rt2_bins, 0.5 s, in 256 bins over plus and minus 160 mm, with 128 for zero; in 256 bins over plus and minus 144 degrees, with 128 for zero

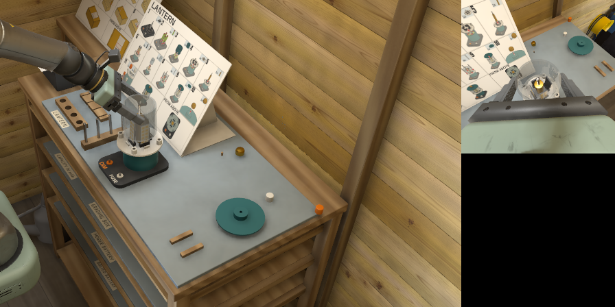R 483 70 205, 67 -34 -67, -45 -89 0, 87. Camera -62 -975 1100, 48 58 -66, 81 -58 8

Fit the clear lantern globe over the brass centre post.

0 128 127 120 128 128 128 63
